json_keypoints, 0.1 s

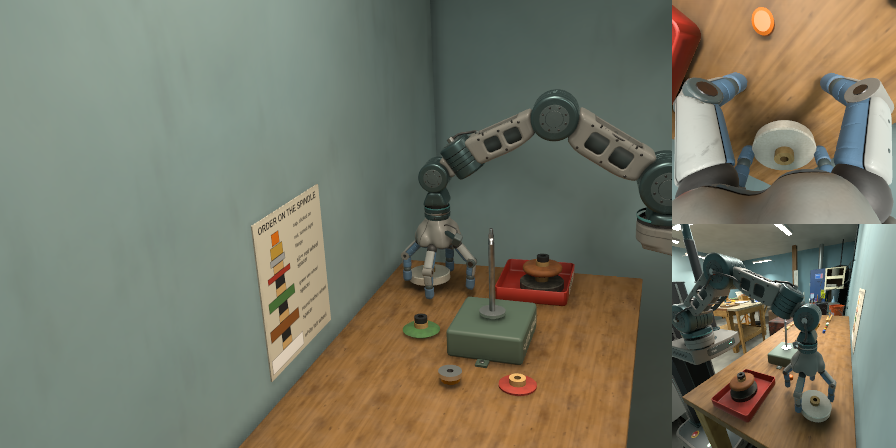R 687 -40 35, 1 -2 -100, 100 -4 1, 135, tips 0 -73 158, 73 0 158, 0 80 155, -79 0 155. Base. Camera 217 1485 724, 41 -86 -32, -91 -41 -8
{"arm": {"points": [685.0, -38.0, 155.2, 609.2, -37.4, 34.1, 763.8, -43.3, 36.3], "thumb": [0.0, -73.5, 157.6], "index": [73.0, 0.0, 157.8], "middle": [0.0, 80.3, 155.2], "ring": [-79.3, 0.0, 155.1]}, "base": [0.0, 0.0, 0.000]}

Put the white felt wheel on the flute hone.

{"arm": {"points": [667.8, -24.1, 193.1, 600.4, -34.6, 72.1, 739.0, -17.9, 74.0], "thumb": [0.0, -73.0, 157.9], "index": [73.4, 0.0, 157.7], "middle": [0.0, 63.3, 157.2], "ring": [-62.4, 0.0, 157.1]}}
